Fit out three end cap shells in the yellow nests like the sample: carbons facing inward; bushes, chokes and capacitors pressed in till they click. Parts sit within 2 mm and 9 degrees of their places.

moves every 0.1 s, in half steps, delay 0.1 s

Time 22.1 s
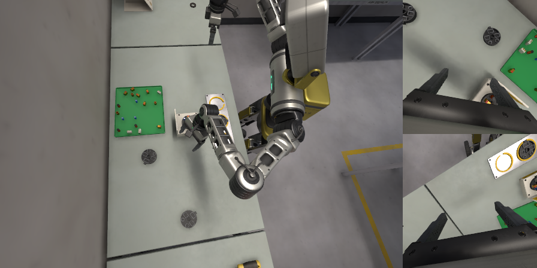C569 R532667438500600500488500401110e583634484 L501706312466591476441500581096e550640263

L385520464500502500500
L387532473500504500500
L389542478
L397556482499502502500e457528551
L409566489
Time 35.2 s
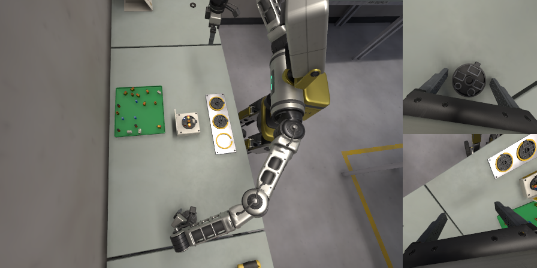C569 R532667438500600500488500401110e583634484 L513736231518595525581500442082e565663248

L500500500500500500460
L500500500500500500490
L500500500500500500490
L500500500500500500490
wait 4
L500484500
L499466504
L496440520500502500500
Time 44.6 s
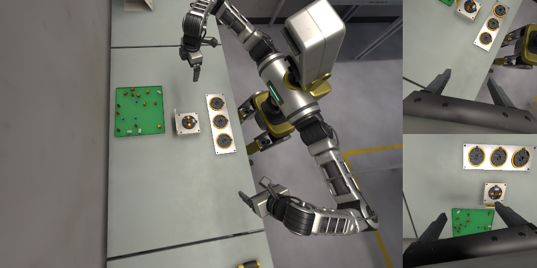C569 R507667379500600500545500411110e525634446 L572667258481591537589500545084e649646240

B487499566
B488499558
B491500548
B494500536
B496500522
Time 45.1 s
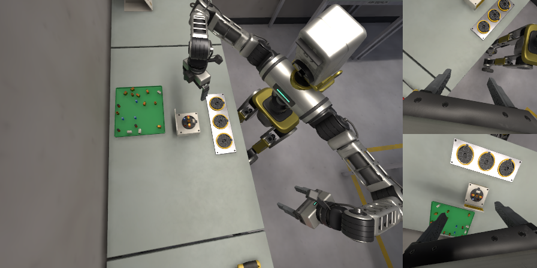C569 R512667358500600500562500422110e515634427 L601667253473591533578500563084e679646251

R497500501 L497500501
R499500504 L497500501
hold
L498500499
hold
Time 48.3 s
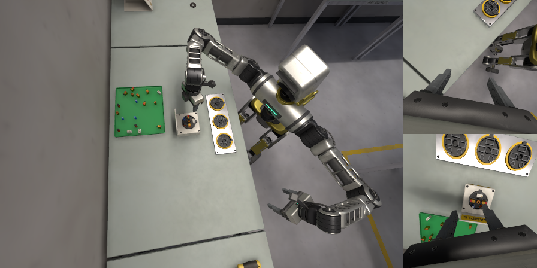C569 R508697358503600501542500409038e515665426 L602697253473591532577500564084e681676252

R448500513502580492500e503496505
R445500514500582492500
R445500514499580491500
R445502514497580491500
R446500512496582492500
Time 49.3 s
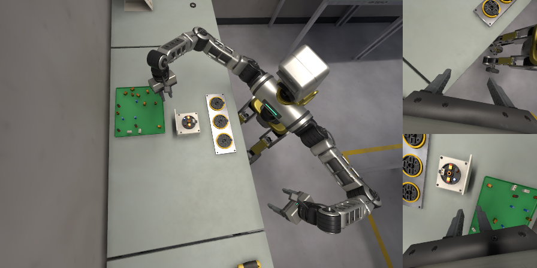C569 R478697366509598482410500456029e516666430 L602697253473591532577500564084e681675252

R445500514490582497500e504504514
R445500514489582501500e503504516
R446498512491580503500
R445500514492580504500
R445502514492582504500
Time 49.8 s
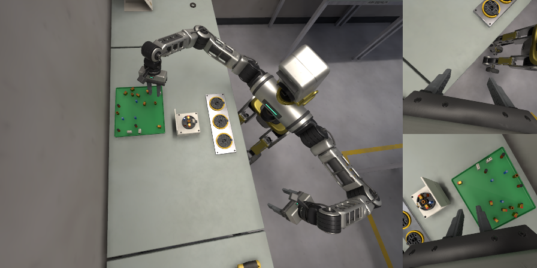C569 R463697370490596473406500533029e517667434 L602697253473591532577500564084e681676252

R448502513492580504500
R450506512492576506500
R457520510496564507500
R468534509498550506500e499500497
R482534505497530503500
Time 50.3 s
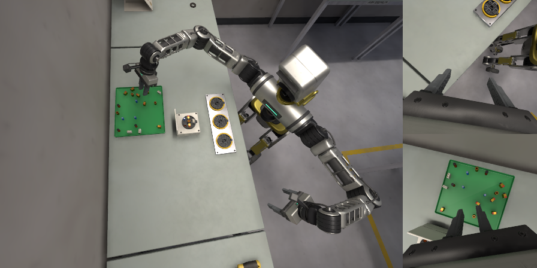C569 R450700374469593482448500586029e516667433 L602697253473591532577500564084e681675252

R493524502497514501500
R497514501
hold
hold
R494500486499504502500
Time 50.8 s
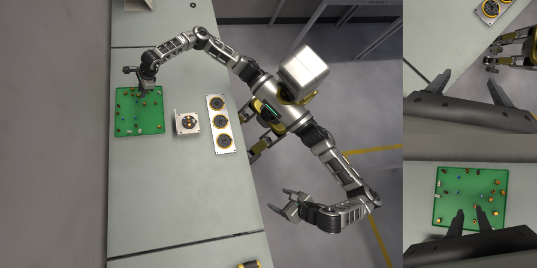C569 R448705374466593484458500591029e516668433 L602697253473591532577500564084e681675252

R486500464499508504500
R477500432498514508500
R468502408496522511500
R460510391496526513500
R458524386495528515500
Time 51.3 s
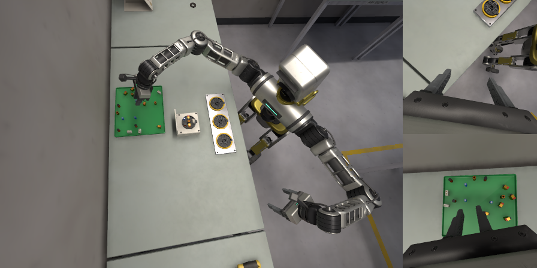C569 R441705358458590487470500596029e512666414 L602697253473591532577500564084e681675252

R462550400496524513500
R471576420498520512500
R479582447500514508500
R488574471499506504500
R494554492
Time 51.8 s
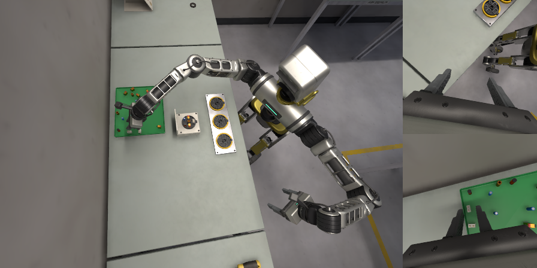C569 R433722336448585494488500599029e511675391 L602697253473591532577500564084e681675252

R499534497499502502500
R500516500
hold
hold
hold
hold
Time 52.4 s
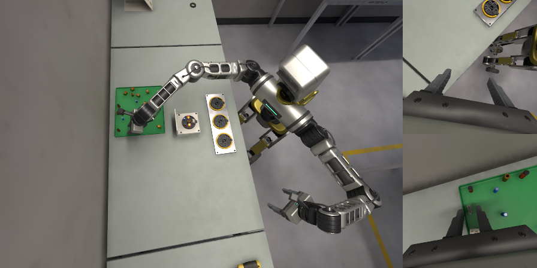C569 R433729335447585495490500599029e511677391 L602697253473591532577500564084e681675252

R494510498500498500500
R490520497500496500500
R490522497
R490516499
R494510500
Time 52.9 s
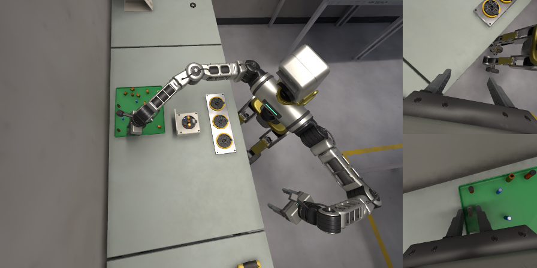C569 R431732335447585494488500599029e511680389 L602697253473591532577500564084e681675252

R498506499
hold
hold
R500500500500500500472
hold
hold
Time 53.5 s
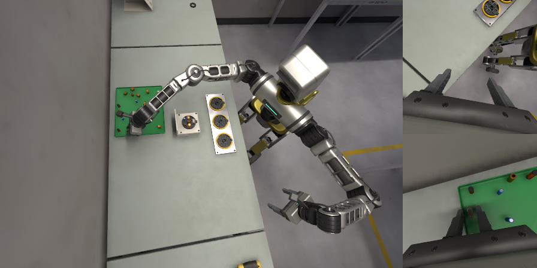C569 R430733335447585494488500599010e511680388 L602697253473591532577500564084e681675252

hold
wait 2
R500484500
R503466499
R517438493500494500500
R536422486500486500500e503446530
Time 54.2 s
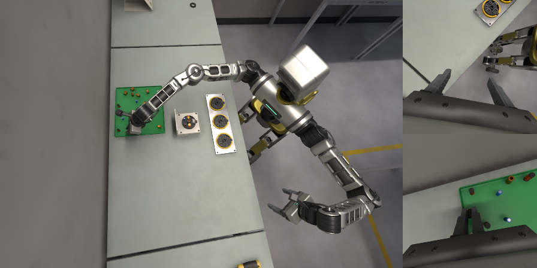C569 R431728335447585493487500599010e511676390 L602697253473591532577500564084e681675252

R566430477500476500500
R594454468501468498500
R609476465501462498500
R616492463500458500500
R620500464498458499500
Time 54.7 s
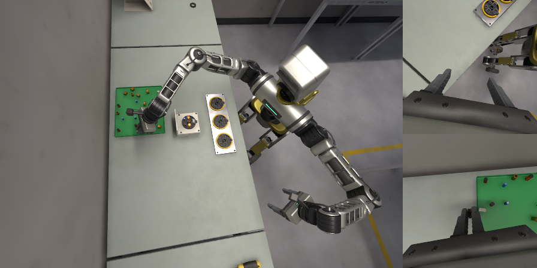C569 R454714326451585479460499592010e512665404 L602697253473591532577500564084e681675252

R621502468499458497500
R623500473501456498500e504490528
R625500476501456498500e506488523
R625502482501456498500
R625502489501456498500
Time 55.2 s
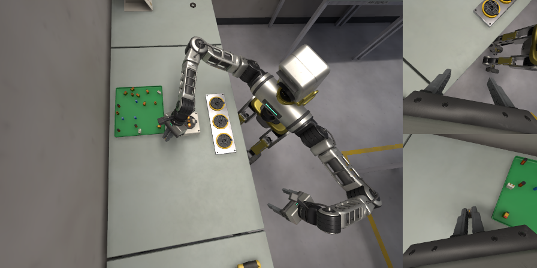C569 R488714319464585461427500568010e513663412 L602697253473591532577500564084e681676252

R625500495500456500500
R626500499500456500500
R626502506501456498500e503494511
R624502511501456498500e504490508
R625500516501456498500e503492503
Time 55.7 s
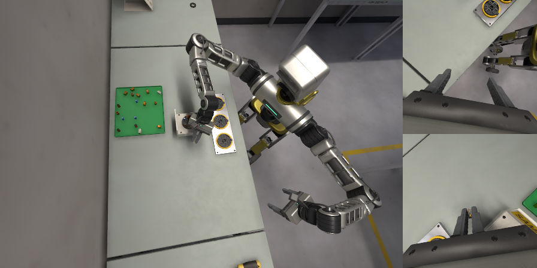C569 R522714319482585450405499533010e514661416 L602697253473591532577500564084e681675252

R624500518501456498500e501496496
R621502521499458497500e503492490
R617506522499460497500
R595520519500466500500
R569536515500476500500
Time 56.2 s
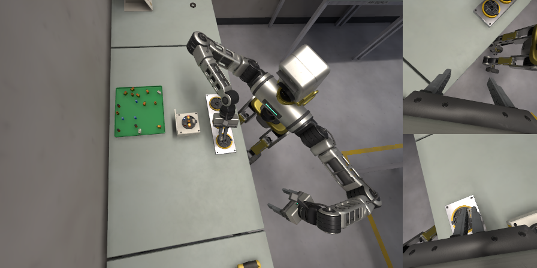C569 R555715324503585447400500494010e514659412 L602697253473591532577500564084e681675252

R539536508501486498500
R516528503
R504514499
hold
R500500500
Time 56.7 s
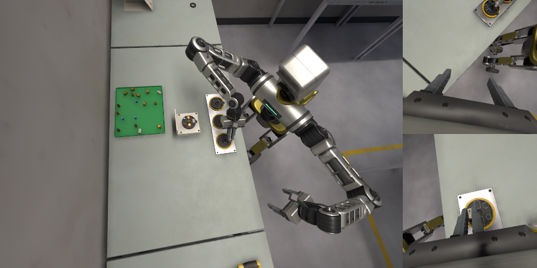C569 R563722326508585448401500485010e513662409 L602697253473591532577500564084e681675252

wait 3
R503504503500498500500
R505508506
R505512504
R501514503
R500520500e499504496
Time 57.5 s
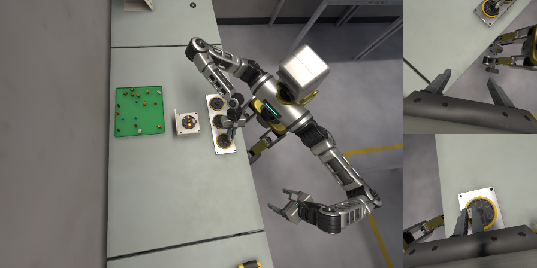C569 R563724326508585448401500484010e513663409 L602697253473591532577500564084e681675252

R500524500e498506493
R500522500
R500516500
R502512501
R502510501
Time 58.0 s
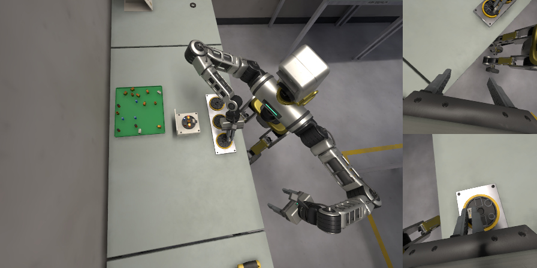C569 R563730326508585448401500485010e512665407 L602697253473591532577500564084e681676252

R500506500
hold
hold
R500502500500500500510
R500502500500500500507
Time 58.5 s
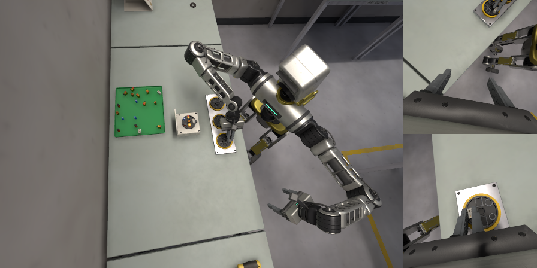C569 R564731326508585448401500485020e512666407 L602697253473591532577500564084e681676252

R500500500
hold
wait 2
R498484499
R496462501
R482436498500502500500
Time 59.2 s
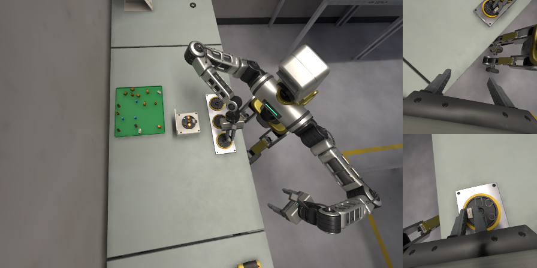C569 R563728326508585448401500485017e513664408 L602697253473591532577500564084e681676252

R463416497502508501522
R434416498506514502500e514474548
R405430502506518500500e511490552
R388452511506522500500e505508552
R378472521508524500500e502518547
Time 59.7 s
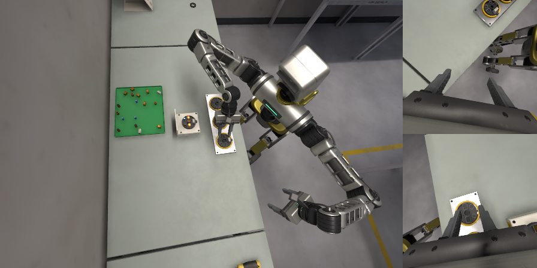C569 R546708327502587450400500496039e516660422 L602697253473591532577500564084e681675252

R377488531508524500500e505520545
R379498540508522500500
R382502549508522500500
R385502559508524500500
R391502567506524500500
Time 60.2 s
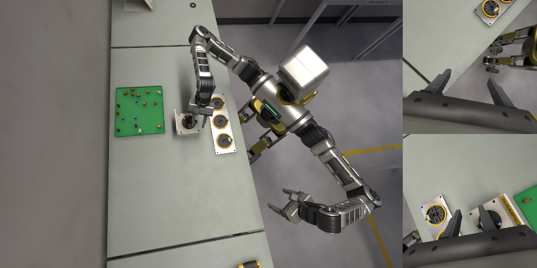C569 R513705338493590457402501518039e517667434 L602697253473591532577500564084e681676252

R397502575506522500500
R401502582508522500500e515518540
R408502589507520498500e516516536
R415506593507520498500e516522536
R421514599507520498500e516526536
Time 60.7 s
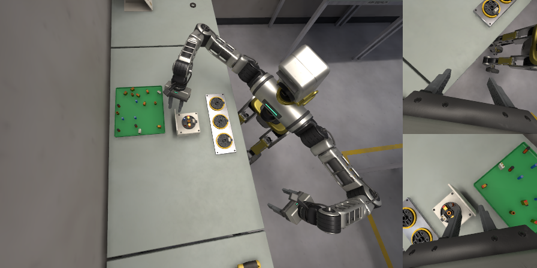C569 R485706361487593465407501537039e521674445 L602697253473591532577500564084e681676252

R429526601507520498500e518528537
R437538602506520500500e522530538
R446552599506518500500
R458562589504514499500
R471568566503510499500
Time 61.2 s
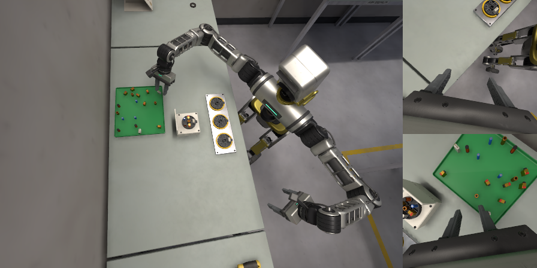C569 R468716389483595472415500553039e527682455 L602697253473591532577500564084e681676252

R483564541503506499500
R494548519
R498532506502502501500
R500516500
hold
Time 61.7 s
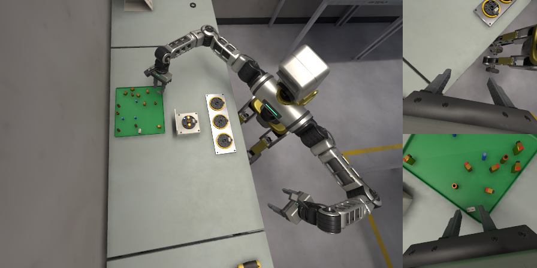C569 R465730397483595475418500557039e529686458 L602697253473591532577500564084e681676252

hold
hold
R498508499500494500500
R496516499500490500500
R495518496498492499500
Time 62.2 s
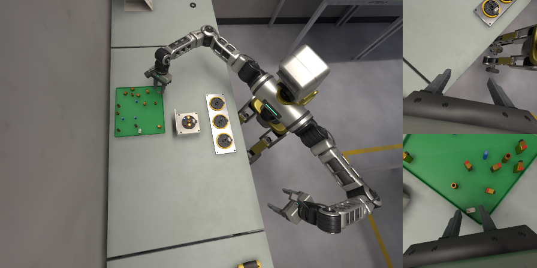C569 R465732397484595474416500554039e529686457 L602697253473591532577500564084e681676252

R495516496
R499512497500500500500
R501506498
hold
hold
R500500500500500500461
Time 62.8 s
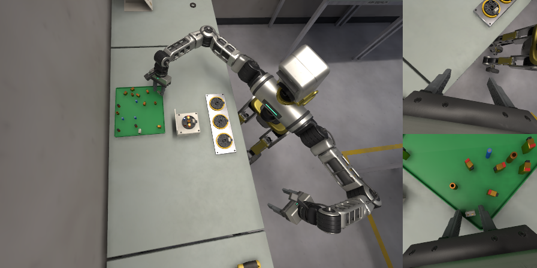C569 R464734396484595473415500552039e528686457 L602697253473591532577500564084e681676252

hold
hold
hold
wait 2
R500486500
R500466500
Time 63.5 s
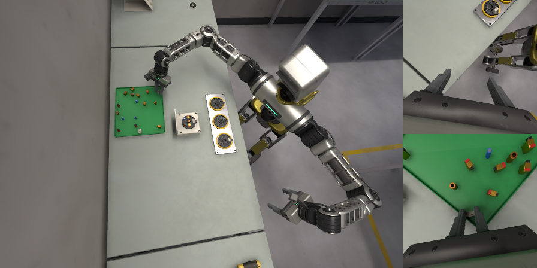C569 R464734396484595474415500552021e528685457 L602697253473591532577500564084e681676252

R506438494500494500500
R518418483500486500500
R538414464500468500500
R561426446502452501500
R577452434502440501500e489474482
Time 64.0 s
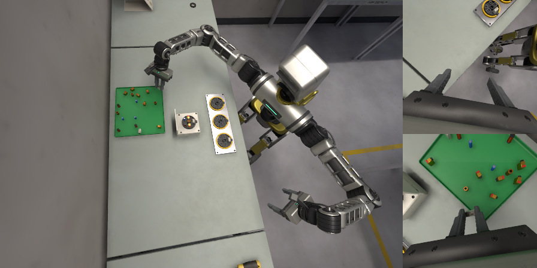C569 R470715390489595471407500536021e526682454 L602697253473591532577500564084e681676252

R587474429500432500500e489476482
R593490429499428497500e489482482
R599500432499426497500
R601500437500426500500
R606500443500426500500
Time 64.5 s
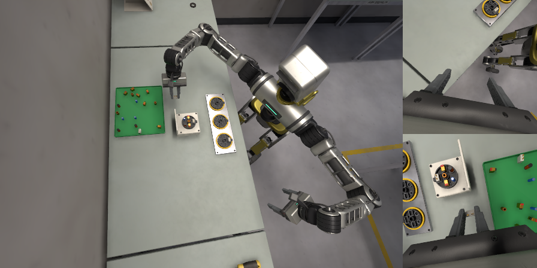C569 R496710371508595471404499471021e522676448 L602697253473591532577500564084e681676252

R611502453499426497500
R612502462499424497500e485476466
R614500469501424498500
R617500475501426498500
R619502482501428498500
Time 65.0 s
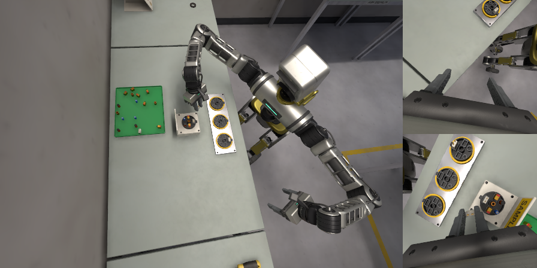C569 R527709359526595484448500415021e518670438 L602697253473591532577500564084e681675252

R619506489498430499500
R613522493498434499500e488476444
R600538495501440498500
R572552497501456498500
R545558497499474497500
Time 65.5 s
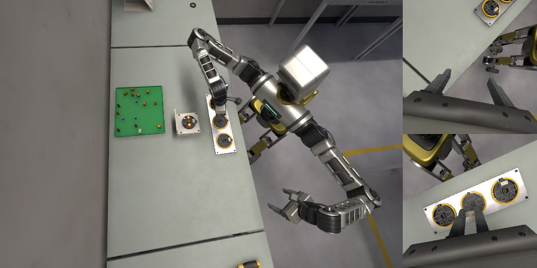C569 R556715357530595503507501400021e514665422 L602697253473591532577500564084e681675252

R521546498499490497500
R506530500
R500514500500500500500
hold
hold
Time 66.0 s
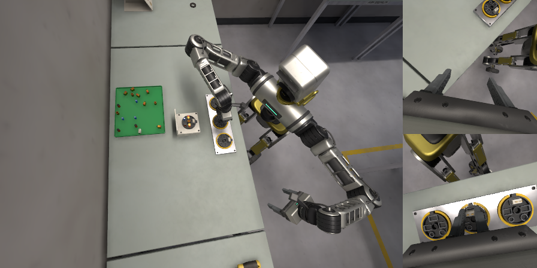C569 R560724357531595505515500401021e512668419 L602697253473591532577500564084e681675252

R501506498
R501514498
R500520500
R500522500
R500520500e501500498
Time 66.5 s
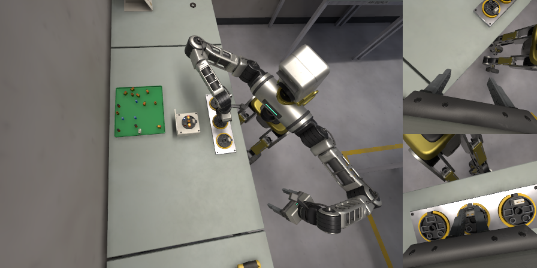C569 R560728357531595505515500401021e512670418 L602697253473591532577500564084e681675252

R500516500e501500498
R500512500
R500510500
hold
hold
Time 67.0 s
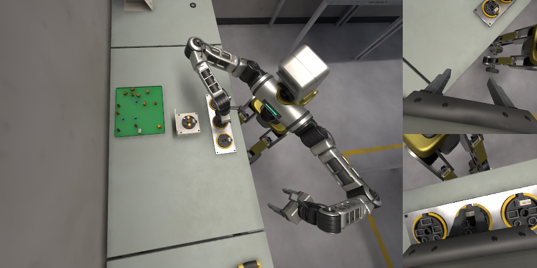C569 R560731357531595505515500401021e512670418 L602697253473591532577500564084e681676252

R500502500500500500510
R500500500500500500507
hold
hold
hold
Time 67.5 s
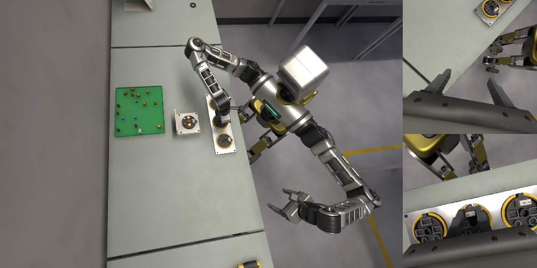C569 R560731357531595505515500401028e512670418 L602697253473591532577500564084e681676252

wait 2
R500484500
R496464501500502500500
R482436505500510500500
R461418511501522498503
R429426520500540494500e521500580
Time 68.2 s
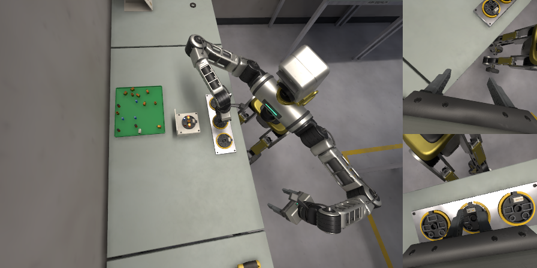C569 R557721357531595503510500400028e514667424 L602697253473591532577500564084e681676252

R401444528499556491500e526520592
R385470533499564491500e528534586
R377490533499568491500
R372500529499572491500
R370504527498572493500
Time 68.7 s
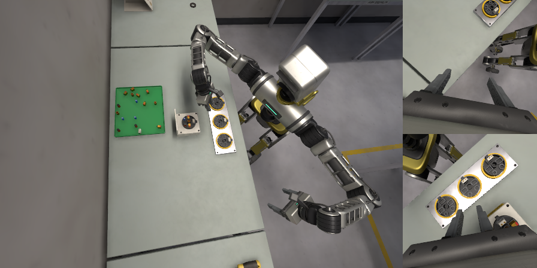C569 R528710365535592481454499411031e521676446 L602697253473591532577500564084e681676252

R371504525495572494500
R368502520494574494500
R368502513493574496500
R367504509492574498500
R367504503492574498500
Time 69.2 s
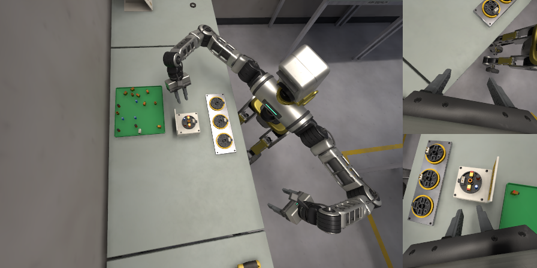C569 R493710371519588457408500461031e524680451 L602697253473591532577500564084e681676252

R367502496492574500500e489486482
R366502492491574501500
R366500488491574503500
R367504482492574504500
R369502478492574504500
